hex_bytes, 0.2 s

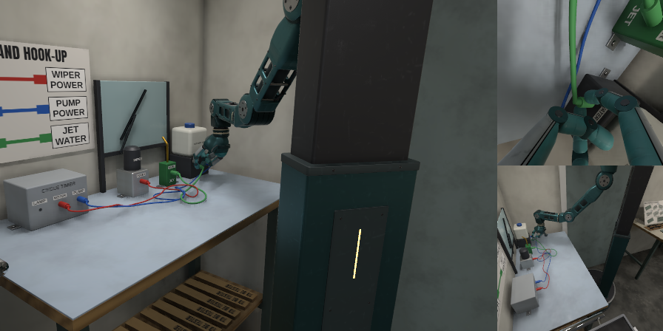R -163 339 1308, -50 81 31, -68 -59 44, 22, tips 0 30 105, 13 8 151, -11 6 150. Base. Camera 391, 1 24 97, 100 -5 0

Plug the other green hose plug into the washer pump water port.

800800800800800800F35800800800800800800800800800800800800
